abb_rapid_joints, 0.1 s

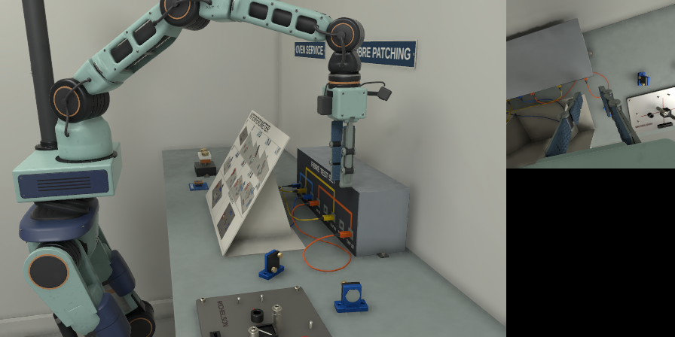R joints 27 50 -7 56 6 73 -33, 587 -324 190, 1 0 -100, 0 -100 0, 41. Torso joints 406. Base. Camera 226 -1198 460, 19 95 -27, 98 -20 -1
MoveAbsJ [26.8,50.2,-7.1,56.4,5.7,73.4,-33.1], vmax, fine, tool0;
g_MoveTo 40.5;
Set_torso [405.6];
Set_base [0.0,0.0,0.0];

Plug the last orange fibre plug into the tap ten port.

MoveAbsJ [27.6,49.5,-7.1,52.1,5.5,78.6,-33.4], vmax, fine, tool0;
g_MoveTo 53.5;
Set_base [0.2,-0.1,0.0];
